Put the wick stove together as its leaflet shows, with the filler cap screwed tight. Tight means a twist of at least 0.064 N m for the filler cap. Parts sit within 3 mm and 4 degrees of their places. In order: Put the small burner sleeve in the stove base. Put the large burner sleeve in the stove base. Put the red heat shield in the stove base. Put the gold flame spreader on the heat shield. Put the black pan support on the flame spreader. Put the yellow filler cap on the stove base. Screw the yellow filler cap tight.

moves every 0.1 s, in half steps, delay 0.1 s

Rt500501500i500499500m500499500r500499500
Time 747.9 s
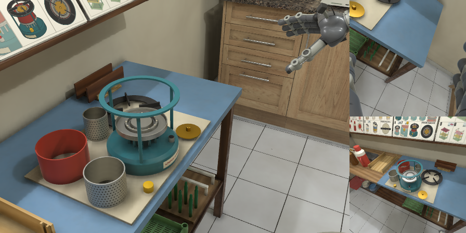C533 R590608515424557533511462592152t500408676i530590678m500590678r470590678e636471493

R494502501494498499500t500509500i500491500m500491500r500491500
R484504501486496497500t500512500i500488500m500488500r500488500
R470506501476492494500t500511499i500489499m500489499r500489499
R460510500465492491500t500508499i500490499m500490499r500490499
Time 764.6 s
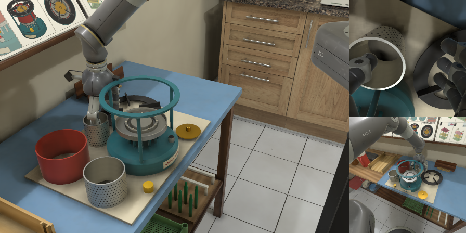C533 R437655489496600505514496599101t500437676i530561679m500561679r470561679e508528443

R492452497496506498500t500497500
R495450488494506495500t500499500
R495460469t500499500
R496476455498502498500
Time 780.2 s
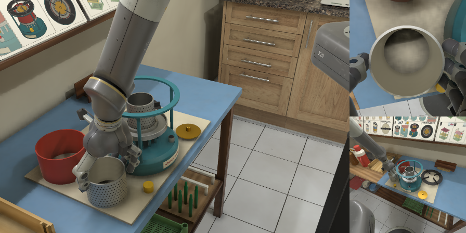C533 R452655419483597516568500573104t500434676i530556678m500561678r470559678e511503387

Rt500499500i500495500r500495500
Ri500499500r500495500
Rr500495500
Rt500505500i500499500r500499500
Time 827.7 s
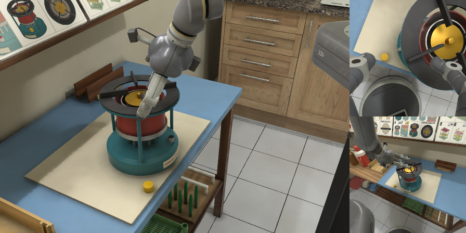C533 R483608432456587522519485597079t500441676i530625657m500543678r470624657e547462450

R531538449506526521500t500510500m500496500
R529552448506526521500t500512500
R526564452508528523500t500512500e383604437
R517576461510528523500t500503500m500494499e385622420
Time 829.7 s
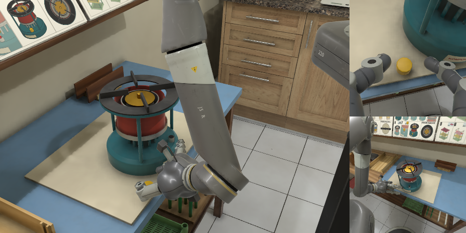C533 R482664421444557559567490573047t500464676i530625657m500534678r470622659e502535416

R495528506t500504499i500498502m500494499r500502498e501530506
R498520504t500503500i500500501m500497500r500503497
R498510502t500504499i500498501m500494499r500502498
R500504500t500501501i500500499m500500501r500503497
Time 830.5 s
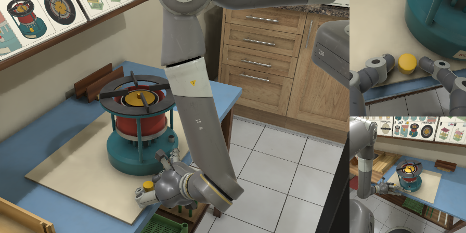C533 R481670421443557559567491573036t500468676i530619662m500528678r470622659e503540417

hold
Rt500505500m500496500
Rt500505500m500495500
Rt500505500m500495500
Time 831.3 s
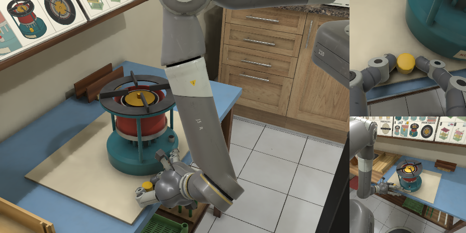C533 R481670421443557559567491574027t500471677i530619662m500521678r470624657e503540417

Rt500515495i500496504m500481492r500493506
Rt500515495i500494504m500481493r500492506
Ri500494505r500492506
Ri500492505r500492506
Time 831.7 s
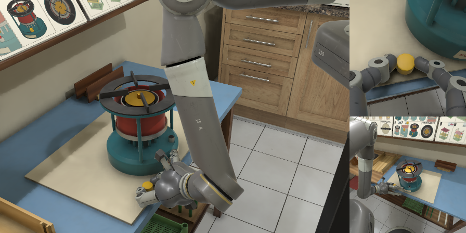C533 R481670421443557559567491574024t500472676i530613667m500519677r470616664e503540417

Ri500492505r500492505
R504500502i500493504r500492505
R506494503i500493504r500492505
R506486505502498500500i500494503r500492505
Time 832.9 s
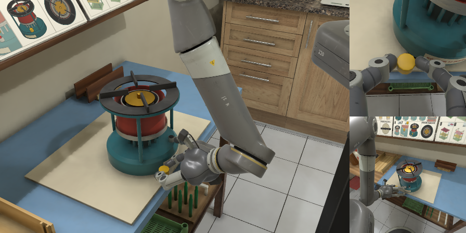C533 R496659432431557544547490588025t500472676i530595676m500521678r470597675e503532425

R544468592500468500500t500510496m500485494
R530472597500468500500t500509497m500487495r500499500
R516476588500470500500t500507498i500499500m500489496e510492541
R504482573500474500500t500506498m500491497e506490525
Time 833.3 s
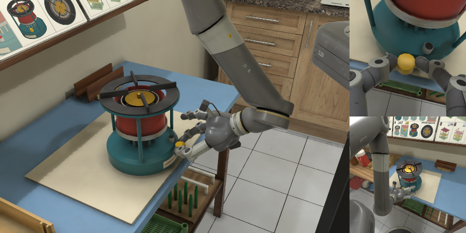C533 R505652452422558525524490597024t500473676i530595676m500520678r470594676e505529437

R491488551500478500500e503494510
R485492533500480500500e500496500
R480496516500482500500i500501500m500491497e499498494
R476500504500484502500e497506488
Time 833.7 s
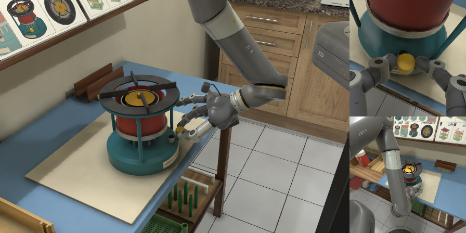C533 R503650461419558511506491599025t500472676i530594676m500520678r470594676e506528438

R472504496500486502500e494502481
R472504494500490500500
R484502497
hold
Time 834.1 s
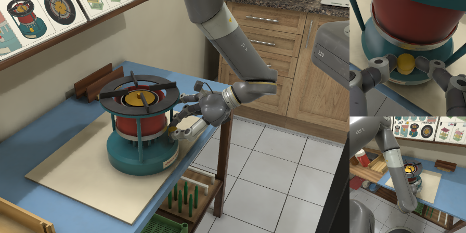C533 R497651461418557503497491600025t500472676i530595676m500521678r470594676e505529434

hold
R500502500500500498500
R498504500498500496500
R498508500
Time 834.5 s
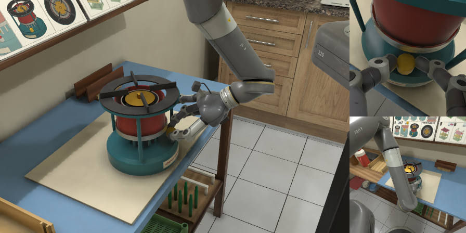C533 R497651461419559503497491600025t500472676i530595676m500521678r470594676e505528433

R500510500
R502512500
R500512500
R500510498500502500500
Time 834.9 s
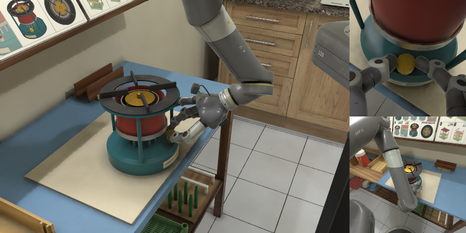C533 R497654461419559502497492600025t500472676i530595676m500521678r470594676e505530434

R500506498500504500500
R500502500500512500500
R500502498500520500500m500490497e497492488
R500502496500526500500t500509498m500488496
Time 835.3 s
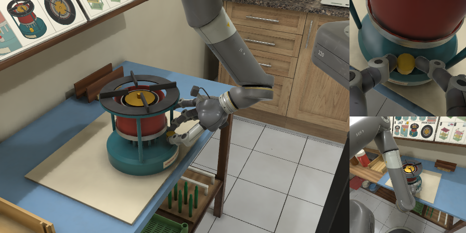C533 R497654460420559509506492600025t500472676i530595676m500520678r470594676e505530433

R500502496500530500500t500510497m500486495
R498502496500530500500t500511497m500484494
R498502496500528498500t500512496m500482493e498484480
R500502498500522498500t500514496m500480492
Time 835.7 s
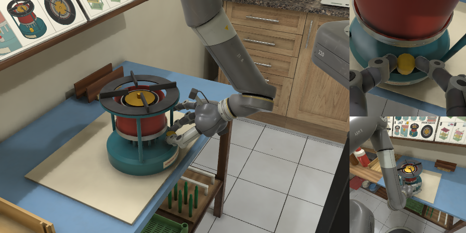C533 R497654460424559527528492596024t500473675i530595676m500520677r470594676e504527430

R500500498500516500500
hold
Rt500513496
Rt500512496m500482493
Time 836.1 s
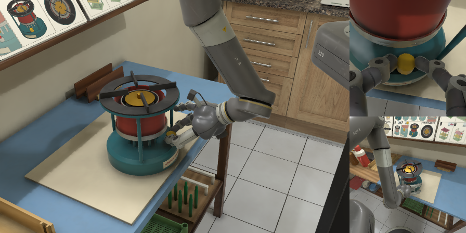C533 R497654460426559532534492594025t500472676i530594676m500520678r470594676e504526429

Rt500510497i500499500m500484494
Rt500506498m500490497
Rt500502499i500501500m500497499
Rt500499500i500501500m500501500
R500502500t500498500m500502500
Rt500497500m500503500
Rt500497500m500503500
hold
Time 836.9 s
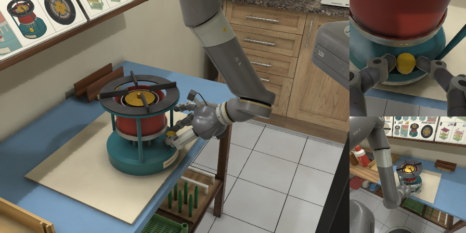C533 R497655460426559532534492594031t500469676i530595676m500523678r470594676e504526429

Rt500499500i500510495m500504500r500510495
R500500500500500502500t500501500i500517491m500504500r500517491
R500506500499502512500i500517490r500517491
R498514498496502520500i500516489r500516489
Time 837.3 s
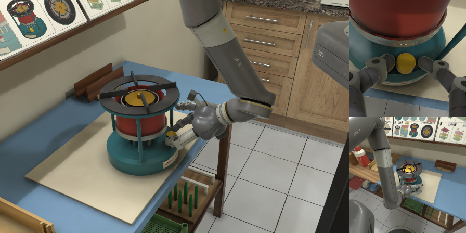C533 R497655460424556532535494593035t500469676i530609669m500528678r470609669e504528432

R481512490497502514500i500513490r500514490
R465506485i500511491r500511491e496500480
R487502485r500507494
R521500492
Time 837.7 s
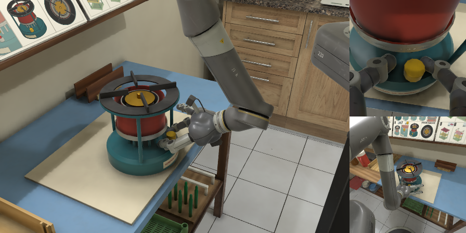C533 R493657457421552533536497593037t500470675i530623659m500531679r470621660e504532432

R535500491r500503497
R536500481t500499501m500495499r500503497
R526500474m500495499r500503497
R516500479t500499500m500494498
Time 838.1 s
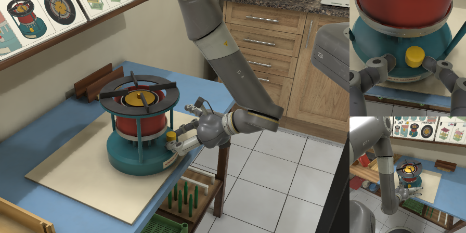C533 R499656454421552533536497593040t500469676i530624657m500532679r470618663e505535435

R518502504m500493498r500506495
R522500528
R514500543m500498500e506508521
R500500544i500501500m500502501r500503497e501500512
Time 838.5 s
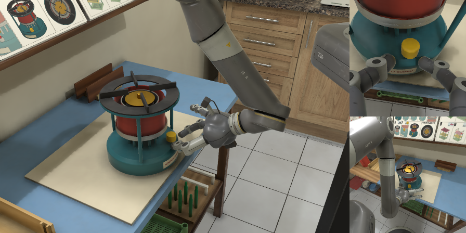C533 R503657458421552532536497593034t500469676i530624657m500526677r470623658e506537438

R484500525e498494498
R469500507t500501500r500501499e496486482
R455500514r500504497e496482480
R456500516e496480482
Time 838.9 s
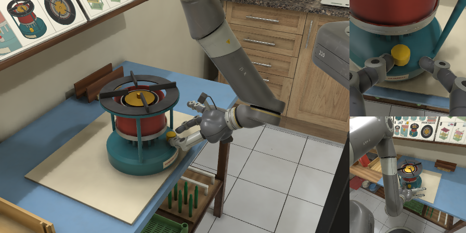C533 R498657461420552531535498594039t500466676i530625657m500528678r470623659e505534436

R464500495t500504500r500502498e495484471
R471500465t500506500e493488463
R497500464t500503500e494500481
R522500484t500499500e498510504
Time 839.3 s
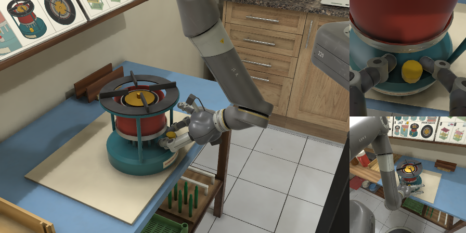C533 R493656458421552532536497593036t500471676i530625657m500530679r470625657e504532431

R535502489e501516510
R534500481m500496499
R524500474t500499500m500495499
R518500478m500494498
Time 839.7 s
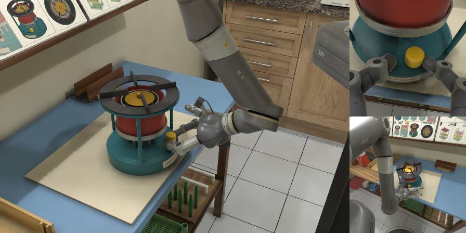C533 R499657454421552533536497593039t500470676i530625657m500532679r470625657e504535433

R518500504m500493498
R519500530
R514500543m500499500
R502500544m500502501e503504516
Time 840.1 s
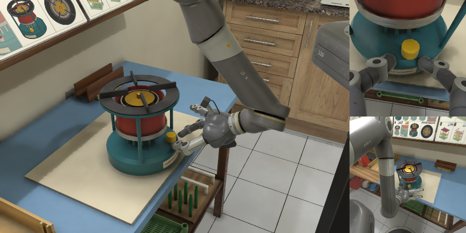C533 R503657458421552532536497593033t500470676i530625657m500526677r470625657e505537438

R484500525e499494492
R467500505e494486479
R459500510e496486478
R460500517t500502500
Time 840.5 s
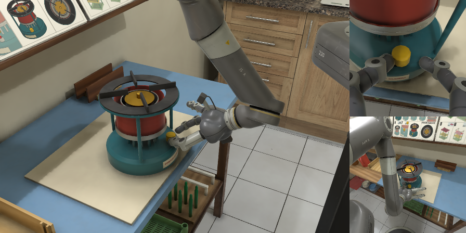C533 R498657461420552531535497594039t500466676i530625657m500528678r470625657e505535435

R462500495
R471500465t500505500
R497500466t500503500
R524500484
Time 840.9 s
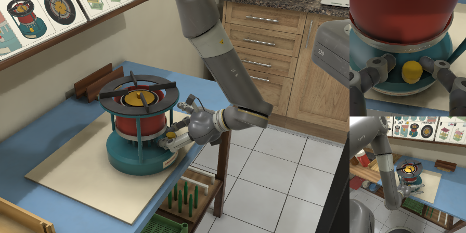C533 R493657458421552532536497593037t500470676i530625657m500531679r470625657e504532431

R535500489t500500499
R534500481e501518506
R524500474t500499500m500495498e500516498
R516500477m500494498
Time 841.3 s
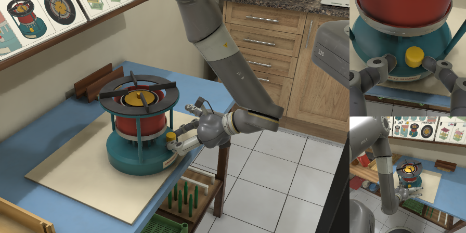C533 R499657454421552533536497593038t500470675i530625657m500532679r470625657e504535432

R516500503m500494498
R519500530
R514502545m500499500
R502502544m500502501
